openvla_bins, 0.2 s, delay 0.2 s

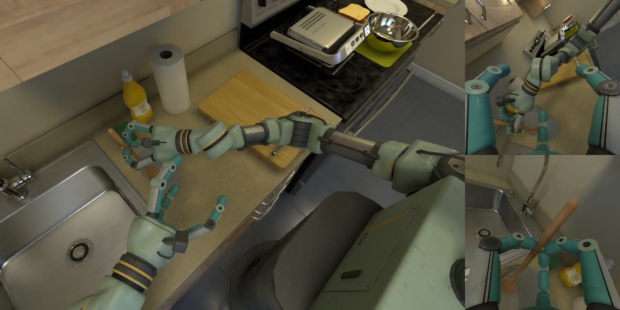R -271 -24 600, -98 4 21, 6 -89 45, 12, tips 0 -19 132, 8 8 130, -9 8 130. L -82 59 452, 39 -70 59, 89 45 -6, 116, tips 0 67 147, 57 -32 147, -57 -32 147. Camera 740, 5 -50 -86

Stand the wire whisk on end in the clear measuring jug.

148 122 127 128 128 128 112 128 119 138 139 134 140 117 134 139 128 128 128 128 128 128 154 128 123 128 123 131 128 133 131 128
